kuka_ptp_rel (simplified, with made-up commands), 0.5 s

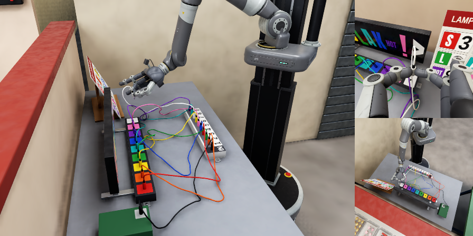R joints 50 51 -9 116 126 63 -90, 517 -493 969, 78 -39 -48, -45 -89 -2, 4, tips 0 -15 159, 30 102 174, 0 12 160, -30 94 176. Torso joints 878. Base. Camera 1479 369 1535, -74 -47 -48, -53 85 -1

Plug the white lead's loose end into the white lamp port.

PTP_REL {A1 0.40, A2 11.25, A3 1.62, A4 -6.50, A5 1.86, A6 6.97, A7 -7.07}
GRIP(0.0)
SET_thumb({thumb_x 0.0, thumb_y 0.9, thumb_z 1.1})
SET_torso({t1 -1.6})
